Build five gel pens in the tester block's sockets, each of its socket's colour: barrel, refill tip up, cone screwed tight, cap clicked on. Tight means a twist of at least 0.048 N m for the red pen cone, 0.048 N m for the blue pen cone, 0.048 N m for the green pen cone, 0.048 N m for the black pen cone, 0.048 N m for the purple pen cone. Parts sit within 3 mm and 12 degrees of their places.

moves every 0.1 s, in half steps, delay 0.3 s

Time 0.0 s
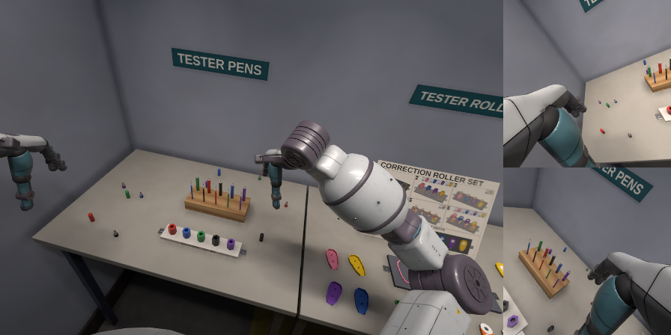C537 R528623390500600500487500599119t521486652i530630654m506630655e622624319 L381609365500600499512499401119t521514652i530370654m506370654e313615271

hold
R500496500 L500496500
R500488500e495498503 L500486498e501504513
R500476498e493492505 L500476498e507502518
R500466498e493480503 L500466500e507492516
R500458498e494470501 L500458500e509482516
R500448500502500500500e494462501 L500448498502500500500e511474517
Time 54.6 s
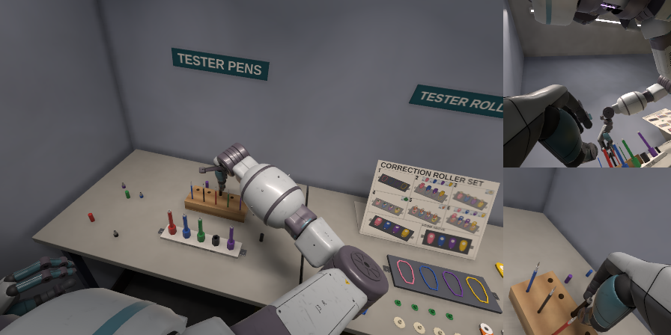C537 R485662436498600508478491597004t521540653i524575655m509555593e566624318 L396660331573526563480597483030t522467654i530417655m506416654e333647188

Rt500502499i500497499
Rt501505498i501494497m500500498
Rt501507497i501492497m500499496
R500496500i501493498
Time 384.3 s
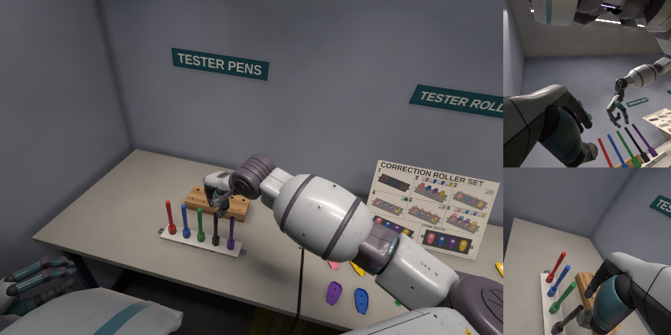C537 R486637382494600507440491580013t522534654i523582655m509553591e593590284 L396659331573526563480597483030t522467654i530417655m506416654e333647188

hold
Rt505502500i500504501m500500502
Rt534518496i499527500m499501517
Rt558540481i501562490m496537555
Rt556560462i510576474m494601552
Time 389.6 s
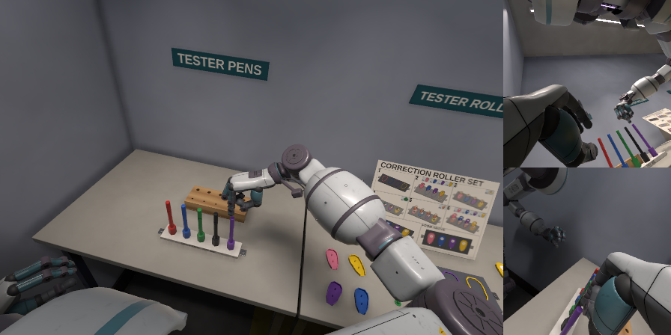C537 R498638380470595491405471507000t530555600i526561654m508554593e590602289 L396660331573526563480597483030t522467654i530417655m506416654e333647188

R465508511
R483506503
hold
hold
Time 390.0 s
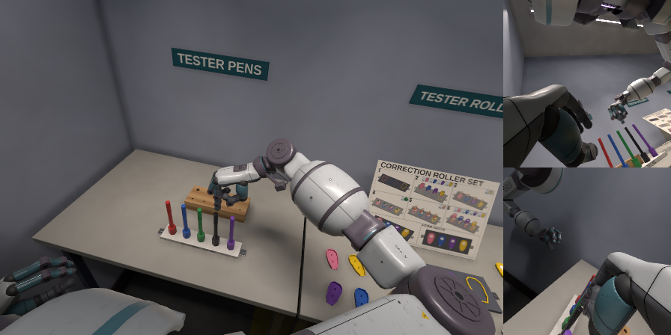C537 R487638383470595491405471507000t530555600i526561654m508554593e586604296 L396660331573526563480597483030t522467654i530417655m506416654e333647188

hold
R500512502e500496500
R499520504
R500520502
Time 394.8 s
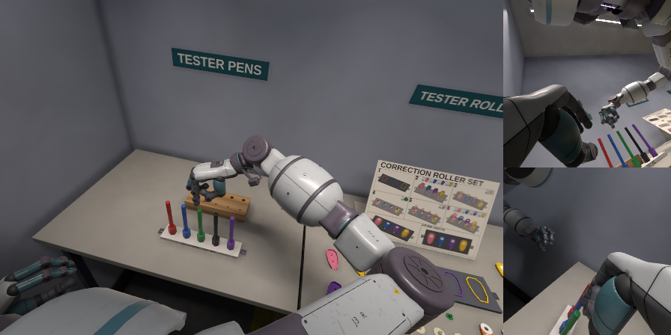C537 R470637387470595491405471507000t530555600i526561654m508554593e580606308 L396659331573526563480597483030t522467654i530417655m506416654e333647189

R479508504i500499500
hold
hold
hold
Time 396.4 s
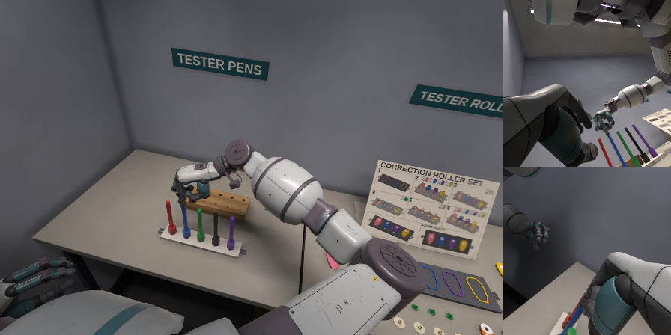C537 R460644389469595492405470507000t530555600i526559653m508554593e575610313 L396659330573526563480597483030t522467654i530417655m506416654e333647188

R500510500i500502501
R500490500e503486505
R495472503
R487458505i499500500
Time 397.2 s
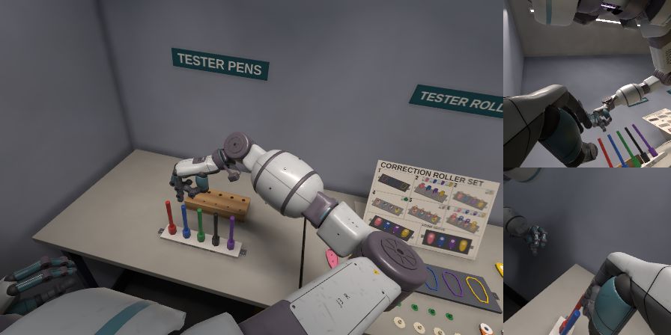C537 R456637390470595491405471507000t530555600i526561654m508554593e574607317 L396659331573526563480597483030t522467654i530417655m506416654e333647189

R480506506i500499500e489500514
hold
Ri500499500
R500502498
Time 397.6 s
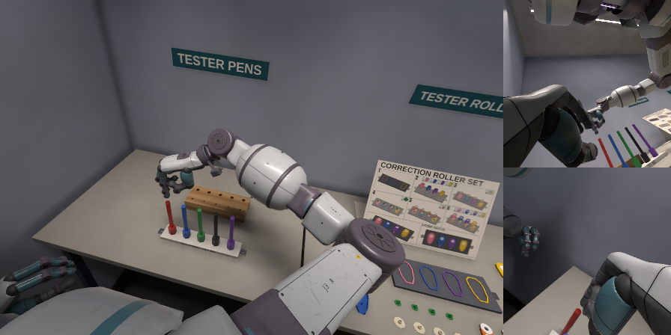C537 R447638392470595491405471507000t530555600i526560654m508554593e569608324 L396660331573526563480597483030t522467654i530417655m506416654e333647188

hold
hold
R500510500
R502518500
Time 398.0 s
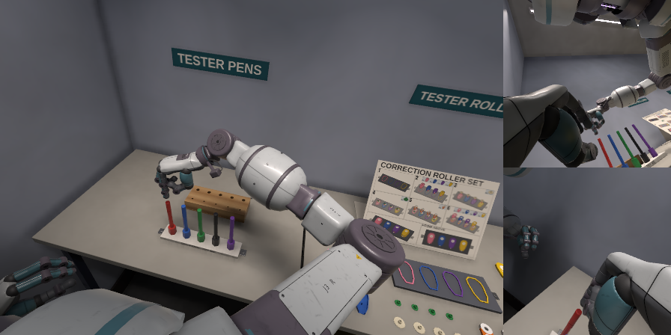C537 R447638392470595491405471507000t530555600i526560654m508554593e569608323 L396659331573526563480597483030t522467654i530417655m506416654e333647188

R502522500
R500518500
R500518500
R500522500
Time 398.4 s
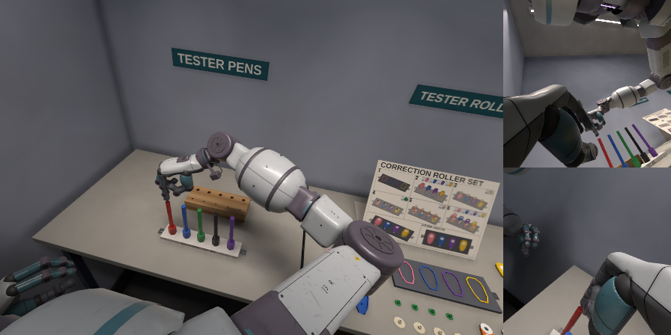C537 R447641392470595491405471507000t530555600i526560654m508554593e569609323 L396659331573526563480597483030t522467654i530417655m506416654e333647188

R500526500i500499500
R500530500
R500530500
Ri500501500
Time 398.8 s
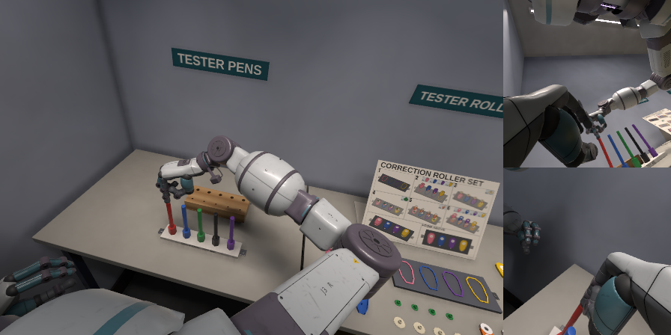C537 R447644392470595492405470507000t530555600i526559653m508554593e569611322 L396659331573526563480597483030t522467654i530417655m506416654e333647188

hold
hold
R500504500i499501500e502492502
R502478500i499502501e503480505
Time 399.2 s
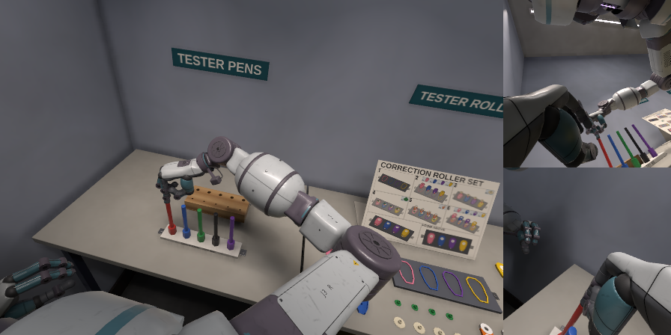C537 R447644392469595492405470507000t530554600i526559653m508554593e568611322 L396660331573526563480597483030t522467654i530417655m506416654e333647188

R503446496e507470504
R509422488i500501500e513462499
R519422469i500499500e522462484
R528432455e531468470
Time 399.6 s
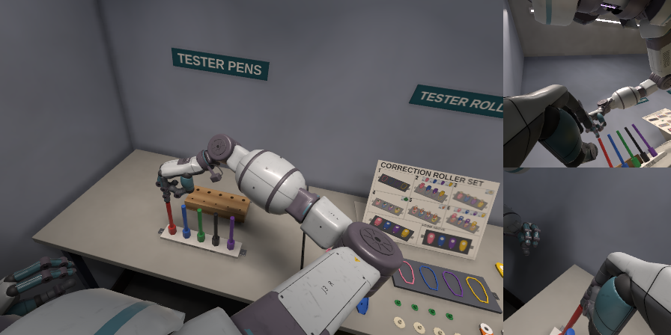C537 R447638392470595491405471507000t530555600i526561654m508554593e569608323 L396660331573526563480597483030t522467654i530417655m506416654e333647188

R536446446i500499500e538474457
R538456443e539478451
R533464448e532480456
R525474460
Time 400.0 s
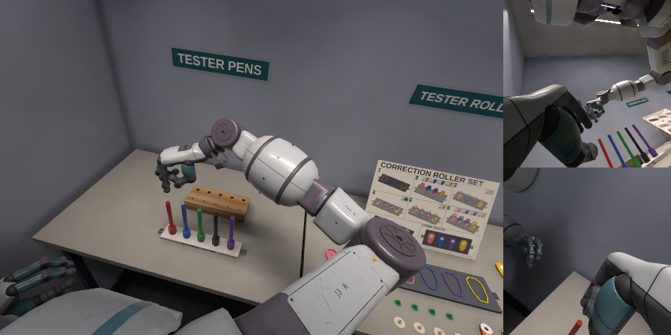C537 R453623383470595492405471507000t530555600i526560654m508554593e576600317 L396660331573526563480597483030t522467654i530417655m506416654e333647188

R512486480
R503498495
hold
hold
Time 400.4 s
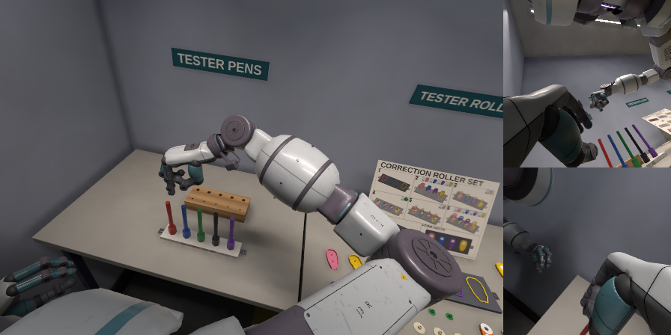C537 R458617374470595492405471507000t530555600i526561654m508554593e582597309 L396659331573526563480597483030t522467654i530417655m506416654e333647188

Ri500499500
Rt499500509i499509502m500500505
Rt497491534i498528505m499504525
Rt494463552i500553503m498531551
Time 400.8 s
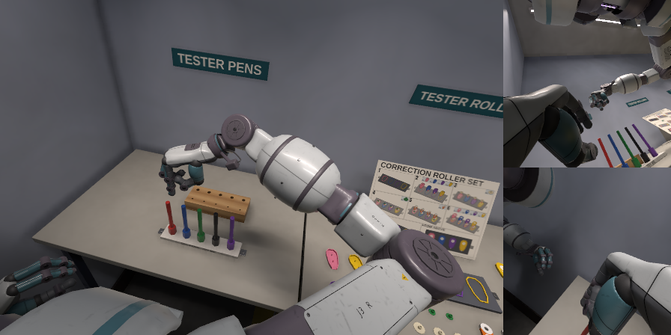C537 R458617374470595491405471507000t530555600i526561654m508554593e581597309 L396659331573526563480597483030t522467654i530417655m506416654e333647188

Rt493435541i502555499m498559552
Rt495442518i505536497m499568533
Rt498468500i505520495m500539511
Rt499489497i503510497m500522500
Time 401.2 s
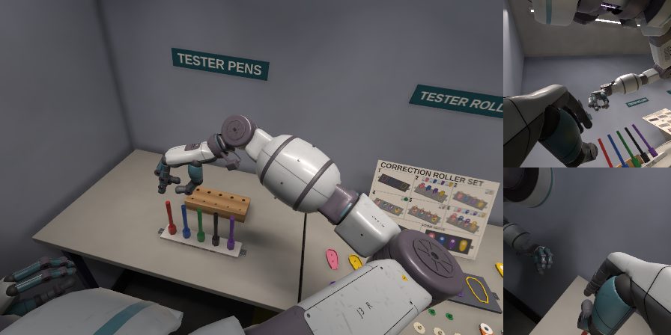C537 R458617374470595491405471507055t524521653i525609658m506583645e581597309 L396659331573526563480597483030t522467654i530417655m506416654e333647188

hold
hold
Rm500502500
Rt500499500
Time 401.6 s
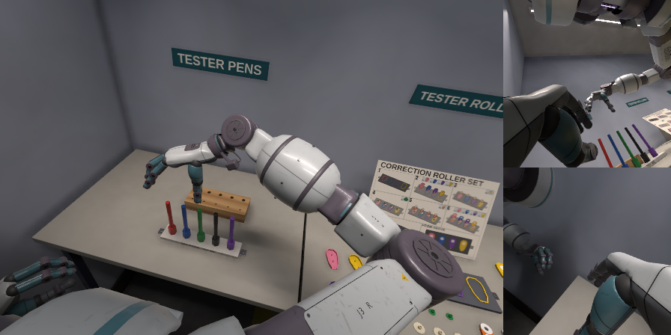C537 R458617374470595491405471507119t521488652i530629653m506628655e581597309 L396659331573526563480597483030t522467654i530417655m506416654e333647188

hold
hold
hold
hold
hold
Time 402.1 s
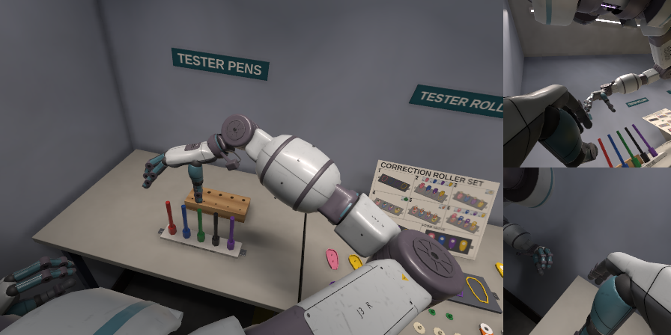C537 R458617374470595491405471507119t521486652i530630653m506630654e581597309 L396660331573526563480597483030t522467654i530417655m506416654e333647188

hold
hold
hold
hold
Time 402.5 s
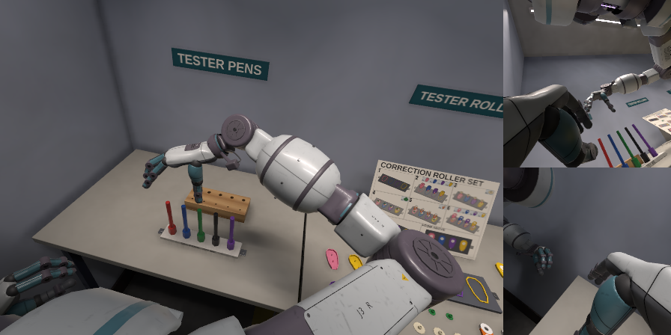C537 R458617374470595491405471507119t521486652i530630653m506630655e581597309 L396660331573526563480597483030t522467654i530417655m506416654e333647188

hold
hold
hold
hold
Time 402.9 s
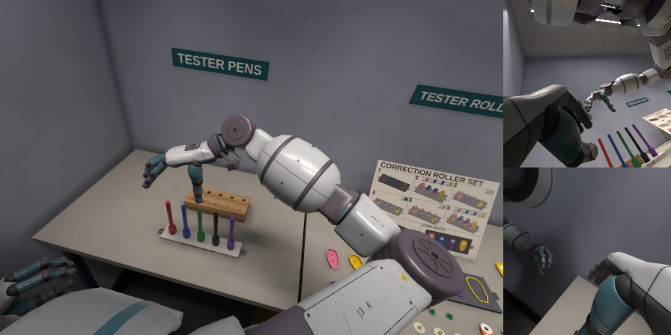C537 R458617374470595491405471507119t521486652i530630653m506630655e581597309 L396660331573526563480597483030t522467654i530417655m506416654e333647188

done
